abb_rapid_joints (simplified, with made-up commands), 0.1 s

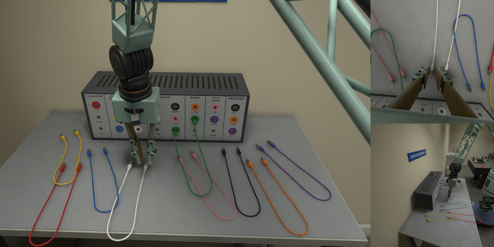R joints -34 49 110 -7 19 44, 660 405 49, 6 -1 -100, 6 100 -1, 22. Torso joints 236. Base. Camera -8 254 619, 84 2 -55, 3 -100 0
MoveAbsJ [-33.9,48.9,109.5,-7.4,19.1,43.9], v10, fine, tool0;
g_MoveTo 22.2;
Set_torso [236.2];
Set_base [0.0,0.0,0.0];

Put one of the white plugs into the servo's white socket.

MoveAbsJ [-33.6,49.2,109.3,-5.6,19.3,42.0], v80, fine, tool0;
Set_base [0.0,0.1,0.0];
